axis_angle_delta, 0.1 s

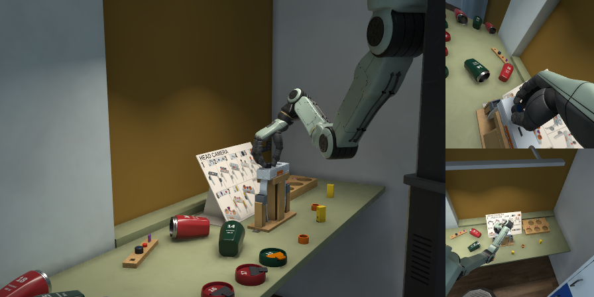R 684 -29 1023, 0 0 -100, 34 94 -1, 19, tips 19 36 148, 31 74 150, 8 75 150, -13 48 73. Base. Camera -663 826 1327, 89 -44 -16, -44 -90 -1

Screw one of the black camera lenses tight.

position: -0.1 0.0 0.0; rotation: 0.00 0.00 -1.00 21.5; gripper: 0.4; thumb: 0.1 0.7 -0.2; index: 0.0 -0.4 -0.1; middle: 0.0 -0.4 -0.1; ring: 0.0 0.1 -0.3
base: 0.0 0.0 0.0
